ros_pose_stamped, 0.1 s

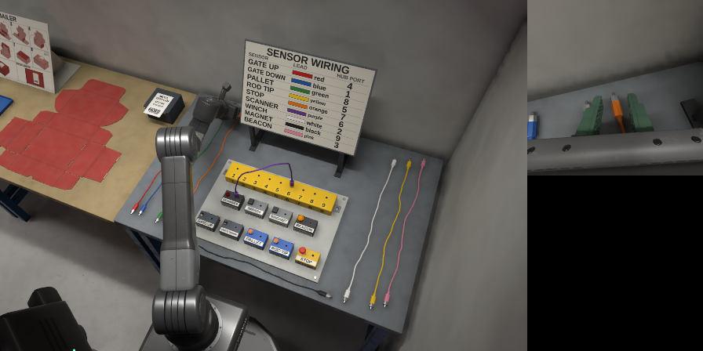R 885 194 875, 72 -16 -67, -22 -98 0, 33. Base. Camera -119 -367 2116, 49 24 -84, 34 -94 -6
pose: {position: {x: 0.8851, y: 0.1943, z: 0.8748}, orientation: {x: 0.908, y: -0.100, z: 0.403, w: 0.045}}
gripper: {position: 0.0327}
base: {forward: 0.0000, left: 0.0000, turn_left: 0.000}

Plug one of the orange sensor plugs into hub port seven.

pose: {position: {x: 0.8854, y: 0.1944, z: 0.8712}, orientation: {x: 0.909, y: -0.100, z: 0.403, w: 0.045}}
